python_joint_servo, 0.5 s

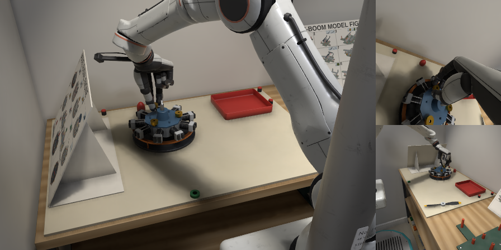R joints -24 36 81 -58 58 57, 747 197 113, -4 -9 -99, 90 -43 0, 13, tips 21 48 177, 34 81 178, 8 84 178, -14 61 79, -31 60 72. Torso joints 508. Base. Camera -248 370 628, 82 -24 -52, -29 -96 -2
arm.servo_j([-0.427, 0.622, 1.407, -1.010, 1.021, 0.989])
arm.gripper.move(0.013)
arm.move_thumb(0.021, 0.048, 0.177)
arm.move_index(0.034, 0.081, 0.178)
arm.move_middle(0.008, 0.084, 0.178)
arm.move_ring(-0.014, 0.061, 0.079)
arm.move_little(-0.031, 0.060, 0.072)
torso.move(0.508)
base.move(0.000, 0.000, 0.000)

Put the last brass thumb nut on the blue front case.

arm.servo_j([-0.429, 0.633, 1.413, -1.016, 1.006, 1.009])
arm.gripper.move(0.000)
arm.move_thumb(0.023, 0.070, 0.170)
arm.move_index(0.032, 0.070, 0.174)
arm.move_middle(0.008, 0.072, 0.173)
arm.move_ring(-0.015, 0.061, 0.079)
